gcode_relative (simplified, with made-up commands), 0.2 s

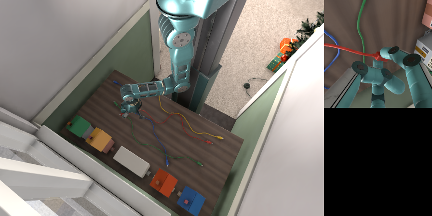R 318 -149 73, 42 -30 -86, 71 -49 51, 21, tips 0 30 106, 12 7 155, -12 7 154. Base. Camera 463 308 1083, -29 -29 -91, -70 72 -1

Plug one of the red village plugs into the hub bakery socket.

G91 G1 X10.7 Y20.6 Z1.0 A-0.3 B0.2 C7.7 S6.2
